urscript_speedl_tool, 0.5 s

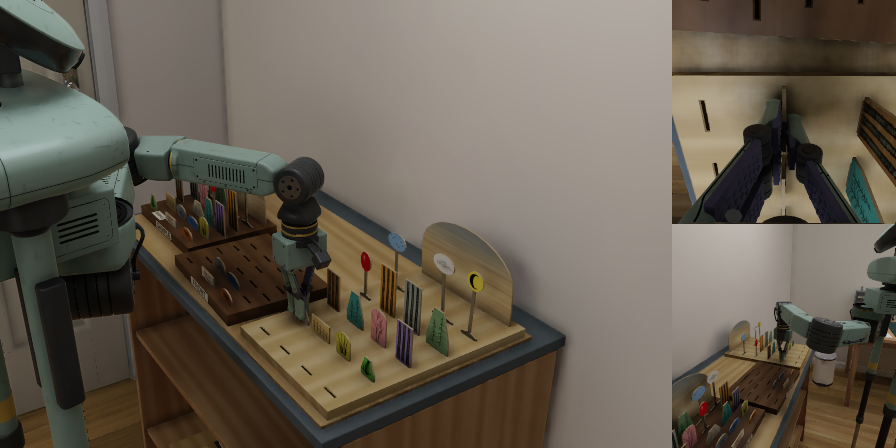R -59 730 1221, 0 100 0, 83 0 55, 3. Base. Camera 784, 0 42 91, 100 -1 0

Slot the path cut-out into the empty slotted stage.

speedl(in_tool([0.000, 0.000, -0.038, 0.00, 0.00, 0.00]), a=5)
rq_move(255)
set_base([0.000, 0.000, 0.000])
